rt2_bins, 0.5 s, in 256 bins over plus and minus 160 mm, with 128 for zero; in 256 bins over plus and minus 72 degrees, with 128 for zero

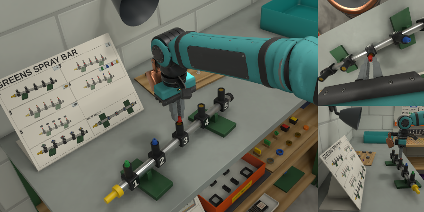R 558 74 136, 0 0 -100, -5 100 0, 11. Base. Camera -133 446 782, 72 -33 -61, -49 -87 -10

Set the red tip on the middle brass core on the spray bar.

0 128 128 128 128 128 128 234 128 128 128
